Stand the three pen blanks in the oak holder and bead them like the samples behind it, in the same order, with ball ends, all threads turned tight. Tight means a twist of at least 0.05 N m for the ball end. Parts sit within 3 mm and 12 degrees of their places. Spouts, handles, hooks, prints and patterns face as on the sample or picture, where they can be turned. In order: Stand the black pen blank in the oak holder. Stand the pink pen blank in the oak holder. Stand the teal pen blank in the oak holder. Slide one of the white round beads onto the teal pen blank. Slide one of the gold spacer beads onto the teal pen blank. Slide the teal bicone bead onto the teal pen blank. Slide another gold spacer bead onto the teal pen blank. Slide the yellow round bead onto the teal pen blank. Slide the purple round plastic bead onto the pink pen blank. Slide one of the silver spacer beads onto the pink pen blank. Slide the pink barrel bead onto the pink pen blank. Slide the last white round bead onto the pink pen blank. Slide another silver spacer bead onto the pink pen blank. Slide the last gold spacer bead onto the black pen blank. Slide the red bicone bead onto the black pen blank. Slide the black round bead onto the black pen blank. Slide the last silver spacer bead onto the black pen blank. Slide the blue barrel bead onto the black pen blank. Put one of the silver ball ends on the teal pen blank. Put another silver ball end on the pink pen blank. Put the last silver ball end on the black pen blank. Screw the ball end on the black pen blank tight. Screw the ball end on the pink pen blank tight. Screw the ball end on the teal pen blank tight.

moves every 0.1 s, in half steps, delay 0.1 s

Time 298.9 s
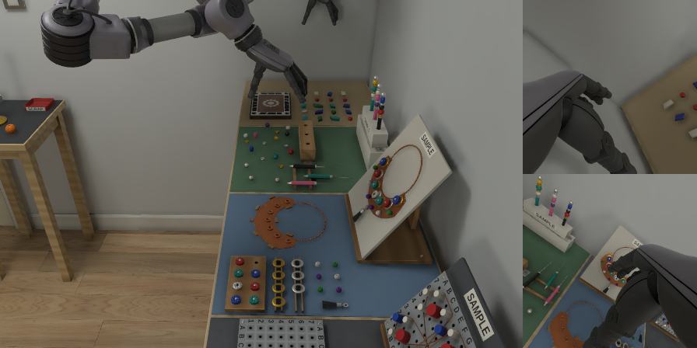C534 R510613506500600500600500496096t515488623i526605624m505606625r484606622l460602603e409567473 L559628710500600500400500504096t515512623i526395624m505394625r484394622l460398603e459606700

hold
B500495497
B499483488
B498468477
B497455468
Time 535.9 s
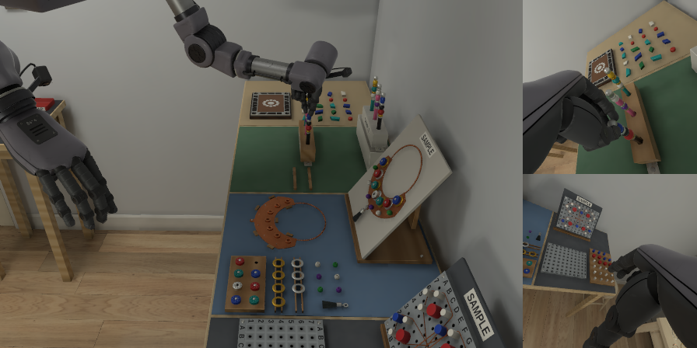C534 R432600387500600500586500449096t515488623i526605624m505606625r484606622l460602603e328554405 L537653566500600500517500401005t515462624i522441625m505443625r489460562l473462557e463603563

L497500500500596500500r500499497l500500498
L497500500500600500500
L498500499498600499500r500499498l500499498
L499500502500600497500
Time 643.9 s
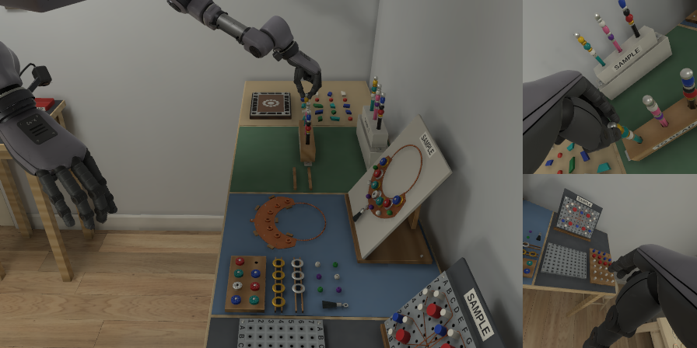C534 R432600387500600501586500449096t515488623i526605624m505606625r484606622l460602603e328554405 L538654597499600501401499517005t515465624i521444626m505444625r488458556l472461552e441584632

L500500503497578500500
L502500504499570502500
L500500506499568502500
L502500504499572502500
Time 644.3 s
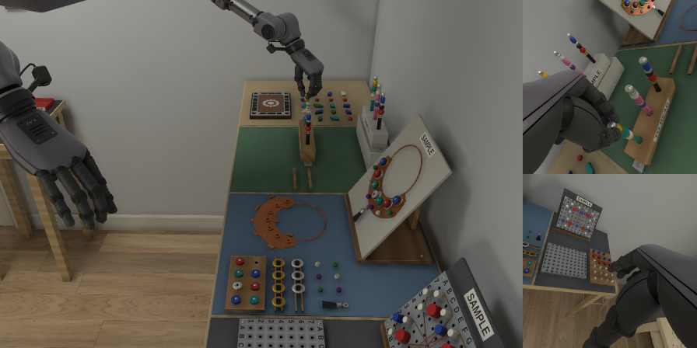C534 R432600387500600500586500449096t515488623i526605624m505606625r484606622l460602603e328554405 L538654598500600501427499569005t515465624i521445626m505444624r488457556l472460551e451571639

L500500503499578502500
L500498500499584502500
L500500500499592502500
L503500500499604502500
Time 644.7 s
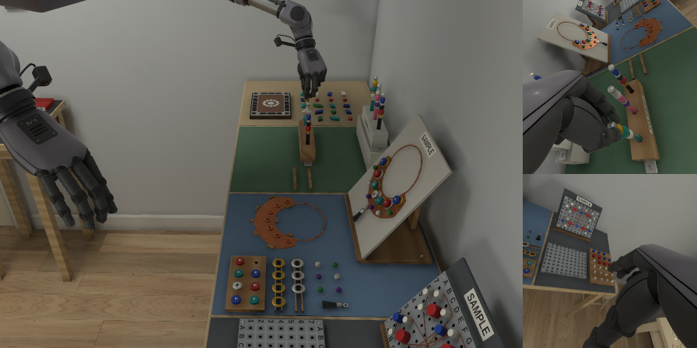C534 R432600387500600500586500449096t515488623i526605624m505606625r484606622l460602603e328554405 L538654598500600501470499595005t515465624i521445626m505445624r488457556l472460551e461571635

L501500498499608502500
L500500497500608503500
L500498497502594504500
L501498496502576504500
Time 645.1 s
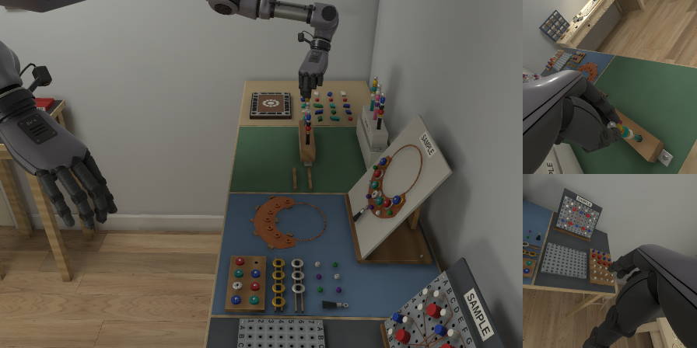C534 R432600387500600500586500449096t515488623i526605624m505606625r484606622l460602603e328554405 L538654598501600499554500584005t515465624i521445626m505445624r488457556l472460551e476581613

L500498497500546503500
hold
Lt502488496i499508497m500504498
L500498497502500501500t501490497i499507498m500503499
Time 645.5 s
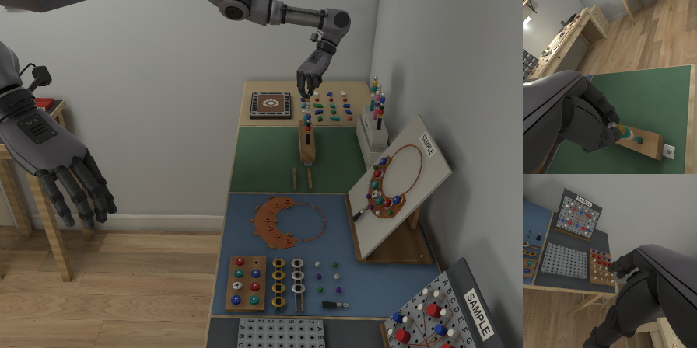C534 R432600387500600500586500449096t515488623i526605624m505606625r484606622l460602603e328554405 L538654598500600499575501566005t515465624i521445626m505444624r488457556l472460551e484581601

hold
L500500500
Lt501494499i500504499m500502499
L500500500500498500500t500499500i500500499m500501500
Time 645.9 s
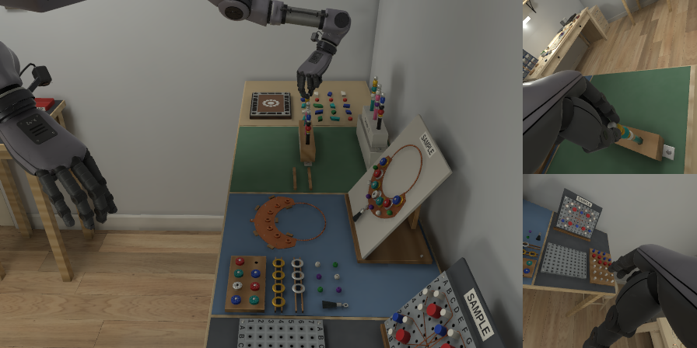C534 R432600387500600500586500449096t515488623i526605624m505606625r484606622l460602603e328554405 L538654598500600500575500566006t514465624i521444626m505444625r488457556l472460551e484581601

Lt500501500i500499500m500499500
L500500500500498500500
L500500500500496500500t500501499i500499500m500499499
Lm500499500
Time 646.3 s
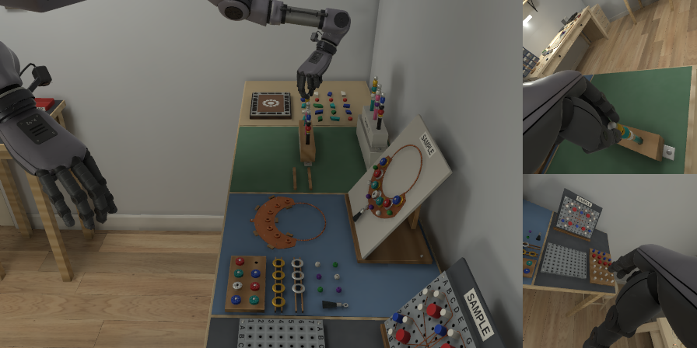C534 R432600387500600500586500449096t515488623i526605624m505606625r484606622l460602603e328554405 L538654598500600500574500567009t514467625i521443626m505443625r488457556l472460551e484581601

L500500500500486500500t501504500i500495500m500495500
L500500500500460500500t501506500i501491499m500493500r500502504l500502504
L499502504501432498500t501505500i501493499r500501505l500501504
L497502503501410498500t500501500r500500507l500501505
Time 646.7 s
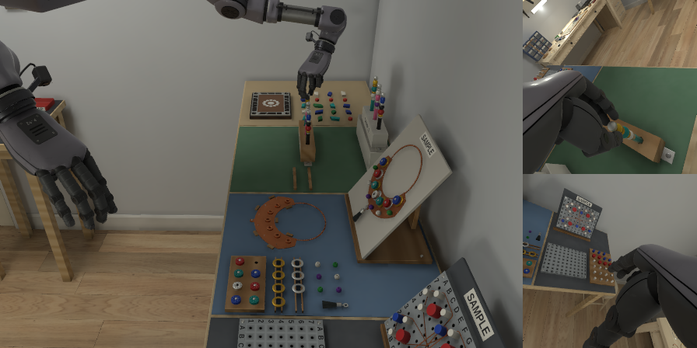C534 R432600387500600500586500449096t515488623i526605624m505606625r484606622l460602603e328554405 L538654598500600500564500577017t515470624i522438626m505438625r488458556l472460552e481582606

L497500500498396499500r500501506l500501505
L498498499497392500500r500501505
L498498499497394500500i500501500l500501503
L497500497497406497500
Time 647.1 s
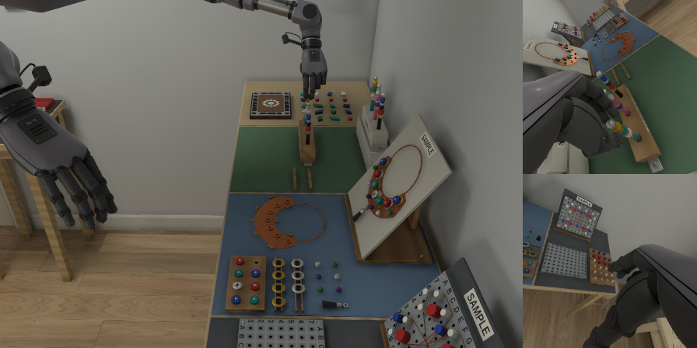C534 R432600387500600501586500449096t515488623i526605624m505606625r484606622l460602603e328554405 L538654598499600502496498600022t515472624i522434625m505435625r489459564l473462558e466576628

L497500497498414496500
L500500497498424499500
L501500496498430499500
L500500494500432497500
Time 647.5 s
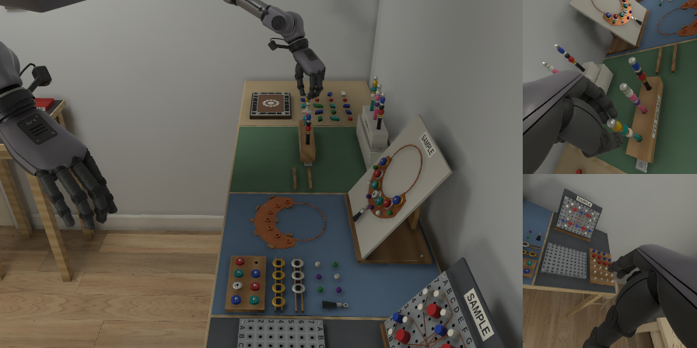C534 R432600387500600500586500449096t515488623i526605624m505606625r484606622l460602603e328554405 L538654598499600501436499577021t515471624i522435625m505435625r489459565l473462559e455569639

L498500496500432497500
L500500497500424497500
L501500498500414497500
L503500497501404498500
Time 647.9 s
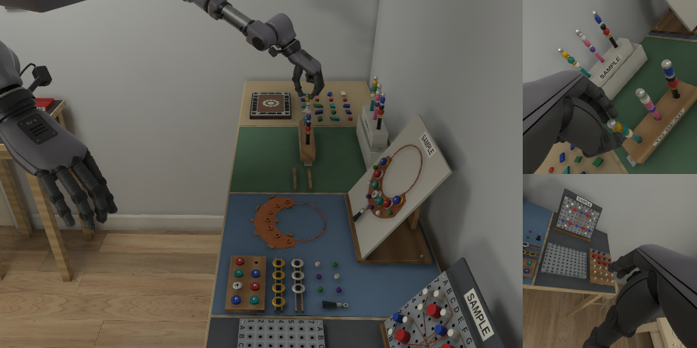C534 R432600387500600500586500449096t515488623i526605624m505606625r484606622l460602603e328554405 L537654597499600500406499534021t515471624i522435625m505435625r489459565l473462559e445577637

L504500498501398498500
L503500497501394498500
L501500498503390500500
L503500500503392500500
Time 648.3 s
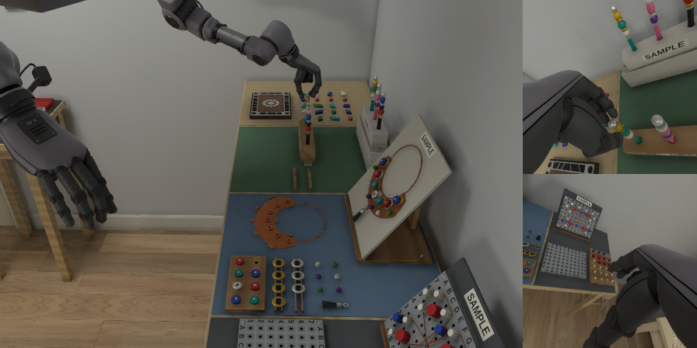C534 R432600387500600500586500449096t515488623i526605624m505606625r484606622l460602603e328554405 L538654597500600499412499452021t515471624i522435625m505435625r489459565l473462559e440594621

L503500500503392500500
L501500498502392501500
L501500498502392501500
L501498498502400501500
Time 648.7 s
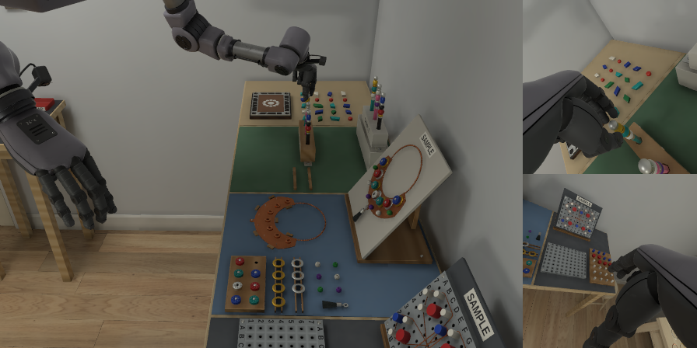C534 R432600387500600500586500449096t515488623i526605624m505606625r484606622l460602603e328554405 L538654597501600499474499403021t515471624i522435625m505435625r489459565l473462559e450603599

L500498500503410503500
L500500500502438504500
L501498498500470503500
hold
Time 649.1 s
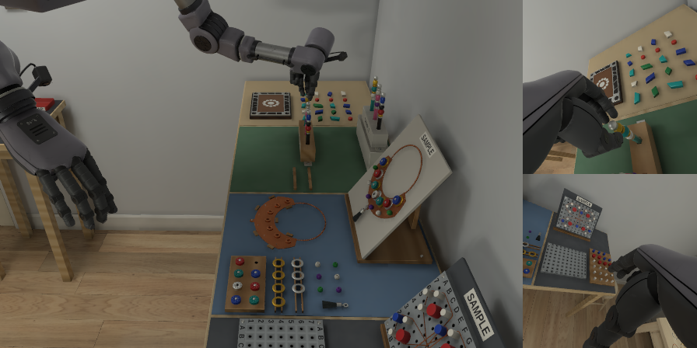C534 R432600387500600500586500449096t515488623i526605624m505606625r484606622l460602603e328554405 L539654597500600500528500404021t515471624i522435625m505435625r489459565l473462559e465601587

hold
L500500500
Lt500497500i500503500m500503500
Lt500496500i500504500m500504500
Lt500496500i500504500m500504500
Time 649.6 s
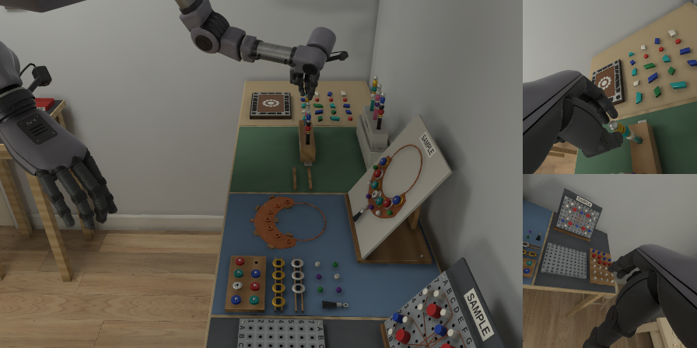C534 R432600387500600500586500449096t515488623i526605624m505606625r484606622l460602603e328554405 L538654597500600500531500405018t515470624i522437625m505436625r489459565l473462559e466600586

Lt500496500i500504500m500504500
Lt500496500i500504500m500504500
Li500504500m500504500
Lt500501500i500500499m500505500
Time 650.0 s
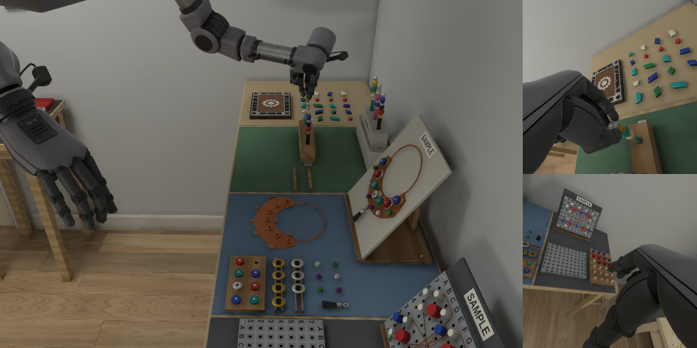C534 R432600387500600500586500449096t515488623i526605624m505606625r484606622l460602603e328554405 L538654597500600500531500405010t515466624i522441625m505442625r489459565l473462559e466600586

Li500499500m500505500
Li500499500m500505500
Lt501494498i500503499m500500499
Lt501489497i500505498m500500498r500500497l500500498
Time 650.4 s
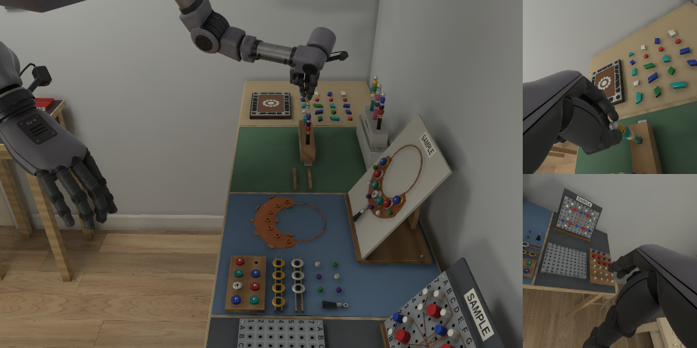C534 R432600387500600500586500449096t515488623i526605624m505606625r484606622l460602603e328554405 L538654597500600500531500405009t515468624i522440625m505446626r489459565l473462559e466600586

Lt501492498i500504499
L500500500500516500500i500504499m500501499r500500497l500500497
L500500500500548500500t501496499i500505499r500500497
L497502500500576500500t501494499i499507499m500502500l500500498
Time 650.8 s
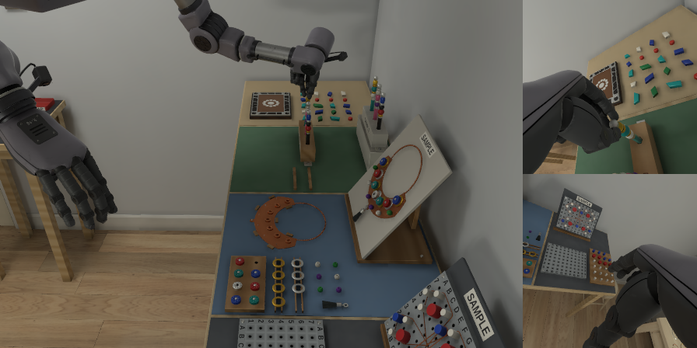C534 R432600387500600500586500449096t515488623i526605624m505606625r484606622l460602603e328554405 L539654597500600500526500403006t515464624i522440625m505445624r489459563l473462557e465601587

L497502500500594500500t500493498i499507498m500502499r500500497l500500498
L497500500498604499500t501491497m500503499r500499497l500500498
L497500500498608499500t501489497i499508497l500500498
L497500500498606499500t501488496m500503499r500499498l500499498
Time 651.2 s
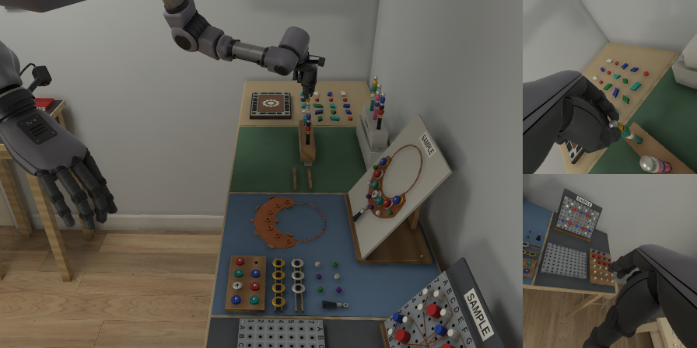C534 R432600387500600501586500449096t515488623i526605624m505606625r484606622l460602603e328554405 L538654597499600500452500412005t515464624i521441625m505446624r488459558l473462554e450603599

L500500500498610499500i499509497r500499498l500499498
L499500502498608499500
L497500500498608499500t502488496m500503498r500499499l500499499
L497500500497604500500l500499499
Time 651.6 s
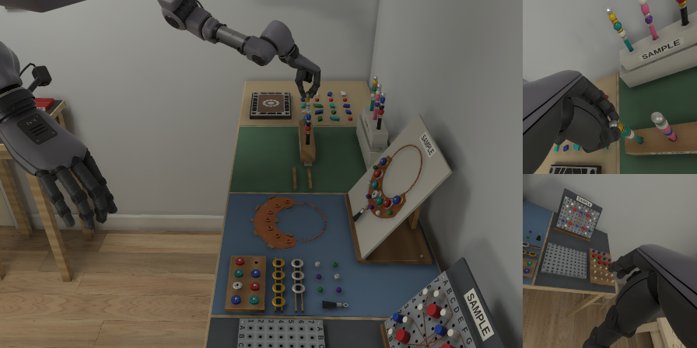C534 R432600387500600501586500449096t515488623i526605624m505606625r484606622l460602603e328554405 L538654597500600501403500476005t514464624i521441625m505447624r488458556l473461552e440593621

L500500500497596500500
L500500503497592500500
L500500503497580500500
L502500504499572502500
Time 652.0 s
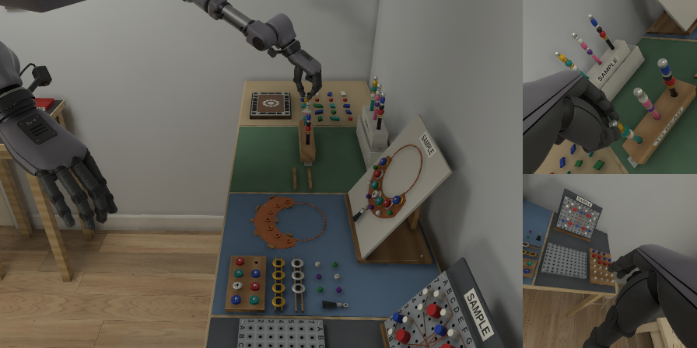C534 R432600387500600501586500449096t515488623i526605624m505606625r484606622l460602603e328554405 L537654597500600501408500538004t515464624i521441626m505447623r488457556l472461551e445577637

L502500504499568502500
L500500503499568502500
L500500503499574502500
L500500500499580502500
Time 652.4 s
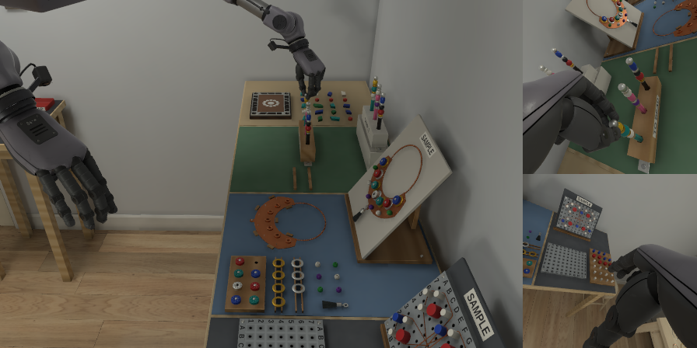C534 R432600387500600500586500449096t515488623i526605624m505606625r484606622l460602603e328554405 L538654598500600501440499580004t515463624i521441626m505447623r488457556l472461551e455569639

L501498498499590502500
L501500498500600503500
L503500500500608503500
L501500498500606503500
